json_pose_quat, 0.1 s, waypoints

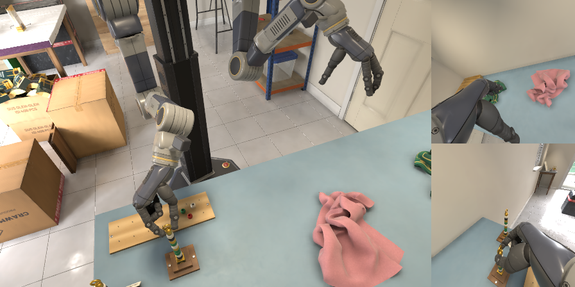R 558 -345 983, 57 0 -82, -1 -100 0, 6, tips 16 31 124, 16 59 125, 7 44 67, -10 41 59, -21 40 54. L 536 200 1121, 8 -4 -100, -94 -34 -6, 96, tips 15 12 123, 21 -106 124, 4 -106 125, -13 -107 122, -28 -104 102. Base. Camera 863 -360 1485, -64 33 -69, 52 85 -8
{"right": {"position": [0.558, -0.345, 0.983], "rotation": [0.001, 0.953, -0.003, 0.301], "gripper": 0.006, "thumb": [0.016, 0.031, 0.124], "index": [0.016, 0.059, 0.125], "middle": [0.007, 0.044, 0.067], "ring": [-0.010, 0.041, 0.059], "little": [-0.021, 0.040, 0.054]}, "left": {"position": [0.536, 0.200, 1.121], "rotation": [0.007, -0.817, 0.575, -0.045], "gripper": 0.096, "thumb": [0.015, 0.012, 0.123], "index": [0.021, -0.106, 0.124], "middle": [0.004, -0.106, 0.125], "ring": [-0.013, -0.107, 0.122], "little": [-0.028, -0.104, 0.102]}, "base": [0.000, 0.000, 0.000]}

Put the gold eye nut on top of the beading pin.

{"right": {"rotation": [0.003, 0.953, -0.007, 0.302], "gripper": 0.017, "thumb": [0.016, 0.023, 0.124], "index": [0.015, 0.069, 0.125], "middle": [0.007, 0.044, 0.070], "ring": [-0.010, 0.041, 0.061], "little": [-0.021, 0.040, 0.057]}, "left": {"rotation": [0.008, -0.817, 0.575, -0.046]}, "base": [0.000, 0.000, 0.001]}
